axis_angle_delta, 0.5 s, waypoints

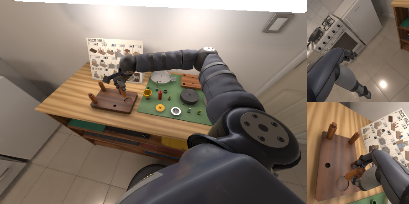R 576 -129 131, 0 0 -100, 97 24 0, 18, tips 14 29 124, 25 61 125, 5 64 125, -10 42 56, -22 42 51. L 300 499 200, 0 0 -100, -88 -48 0, 96, tips 15 12 123, 21 -106 124, 4 -106 125, -13 -107 122, -28 -104 102. Base. Head -34 52. Camera 113 -42 555, 52 -35 -78, -56 -83 0

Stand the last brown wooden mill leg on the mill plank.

right position: -0.6 7.7 -1.6; rotation: -0.05 -0.05 1.00 0.4; gripper: 0.4; thumb: 0.3 2.7 -1.0; index: -0.3 -1.3 -0.5; middle: 0.0 -1.4 -0.6; ring: 0.0 0.0 0.0; little: 0.0 0.0 0.0
left position: 0.0 0.0 0.1; rotation: -0.87 -0.04 0.49 0.1
base: 0.0 0.0 0.0
